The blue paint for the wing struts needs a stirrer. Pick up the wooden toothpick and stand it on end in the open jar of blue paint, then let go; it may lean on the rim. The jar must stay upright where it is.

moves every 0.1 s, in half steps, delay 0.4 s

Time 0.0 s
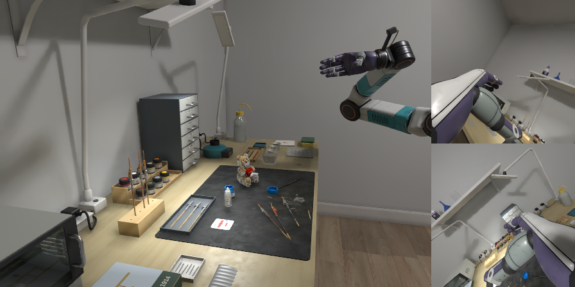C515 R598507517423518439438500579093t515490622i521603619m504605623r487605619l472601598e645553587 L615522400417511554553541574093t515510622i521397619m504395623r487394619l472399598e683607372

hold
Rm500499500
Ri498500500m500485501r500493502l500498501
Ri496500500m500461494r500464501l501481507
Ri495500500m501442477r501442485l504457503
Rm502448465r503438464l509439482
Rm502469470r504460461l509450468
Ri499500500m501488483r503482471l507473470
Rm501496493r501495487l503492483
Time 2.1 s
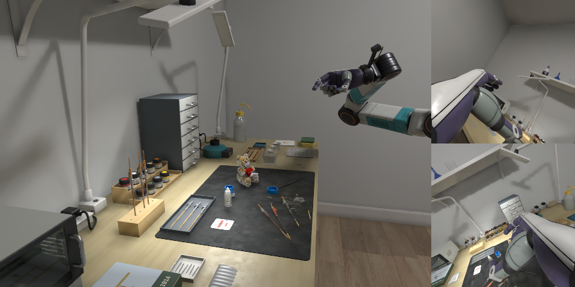C515 R586529510433545441432494573035t515510616i515585616m506536587r491532578l481532571e643557586 L615522400417511554553541574093t515510622i521397619m504395623r487394619l472399598e683607372

R483566444531484489500t501511498i501490499
R485562444531482489500t501510499i501495500e482410456
R489558445531482491500i501495500
R493556445531482493500t500498499i501497499r500499499
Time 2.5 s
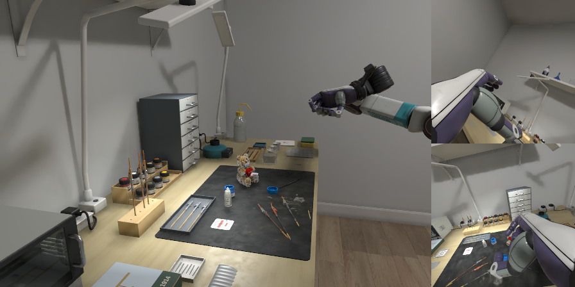C515 R580547498446565447423488563019t517520605i517573605m506536587r491532578l481532571e644546585 L615522400417511554553541574093t515510622i521397619m504395623r487394619l472399598e683607372

R497554445531482493500t501505496i502488494m500499497r500499496l501500497
R499552450531482495500t500497500i500499500m500501500r500499500l501500500
R498548456531482495500t500502501m500501501
R500544460530484497500r500500501
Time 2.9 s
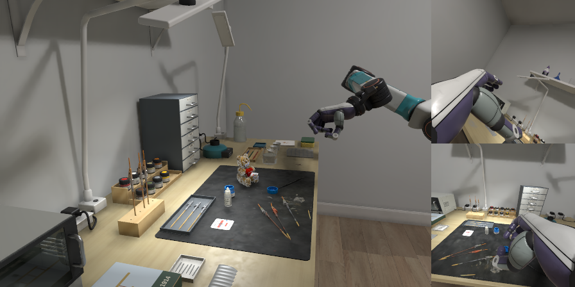C515 R577563485459582460414479547004t518531604i518564605m507536587r491532578l481532571e639521572 L615522400417511554553541574093t515510622i521397619m504395623r487394619l472399598e683607372

R501542464530484499500
R501534472524486498500
R500522482518492500500e479498464
R501512490510496499500
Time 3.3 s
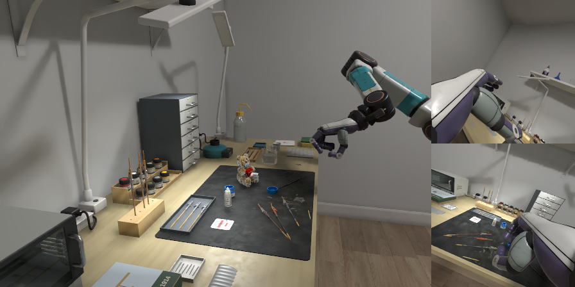C515 R576574477466590474409474531003t518531604i519562604m507537586r491531578l482532570e633512560 L615522400417511554553541574093t515510622i521397619m504395623r487394619l472399598e683607372

hold
R502498500500498500500
hold
hold
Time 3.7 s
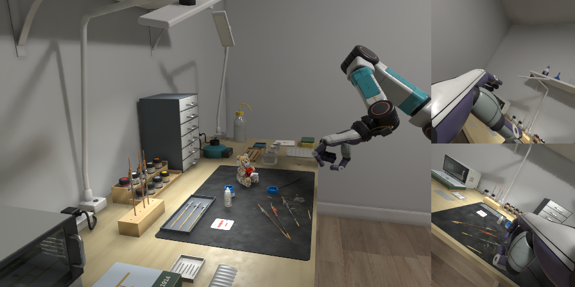C515 R577581472468594487406470519003t518532604i518563605m507537587r491531578l482532570e628508547 L615522400417511554553541574093t515510622i521397619m504395623r487394619l472399598e683607372

R496506500500500496500
R488516497501500490500
R479532492503500484500e479518488
R471546487504500478500e465536487
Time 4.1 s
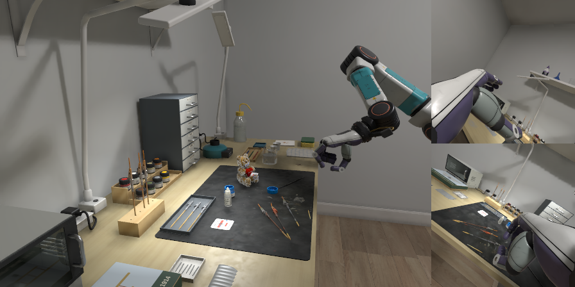C515 R577581471468594488406471518003t518532604i518563605m507537587r491531578l482532570e627508547 L615522400417511554553541574093t515510622i521397619m504395623r487394619l472399598e683607372

R463558484505498472500e462538480
R461564484503498468500e465532471
R469562485503498470500e464542477
R477554490502498476500e467546483
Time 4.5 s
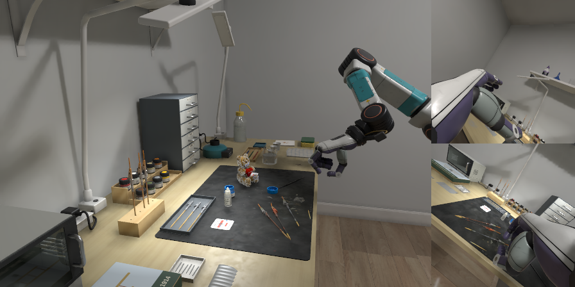C515 R574586470477597489404479517003t518532604i518563605m507537587r491531578l482532570e625510545 L615522400417511554553541574093t515510622i521397619m504395623r487394619l472399598e683607372

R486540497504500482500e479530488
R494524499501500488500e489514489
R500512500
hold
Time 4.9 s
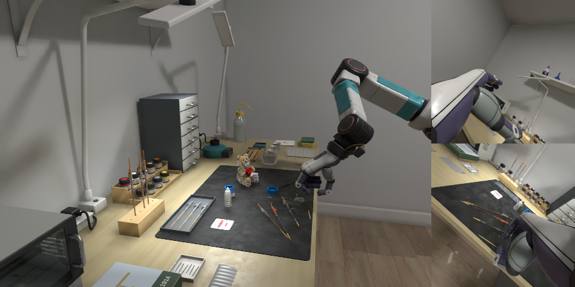C515 R567600467500600492401501515003t518532604i518563605m507537587r491531578l482532570e617519540 L615522400417511554553541574093t515510622i521397619m504395623r487394619l472399598e683607372

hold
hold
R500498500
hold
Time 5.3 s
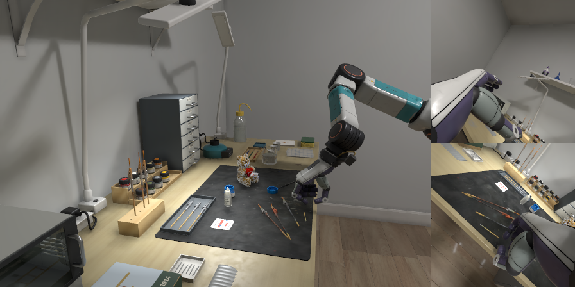C515 R566605466508599493402509515003t518532604i518563605m507537587r491531578l482532570e613523538 L615522400417511554553541574093t515510622i521397619m504395623r487394619l472399598e683607372

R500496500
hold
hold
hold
